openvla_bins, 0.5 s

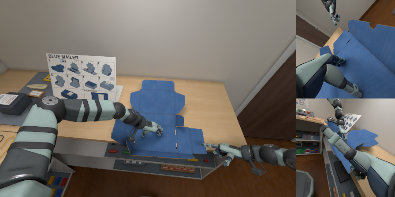R 296 273 606, -46 76 45, -59 -64 49, 47, tips 103 16 35, 21 117 86, 5 34 54, -9 31 49. L 18 197 731, 2 66 75, -100 9 -5, 81, tips 13 11 103, 17 -86 105, 3 -90 105, -10 -90 102. Base. Head 6 49. Camera 1511, 0 -66 -75

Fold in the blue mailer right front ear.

129 148 112 121 127 130 149 128 128 128 128 128 128 128 128 128 128 128 128 128 128 128 128 128 128 255 128 128 128 128 128 128 128 128 128 128 128 128 128 128 128 128 128
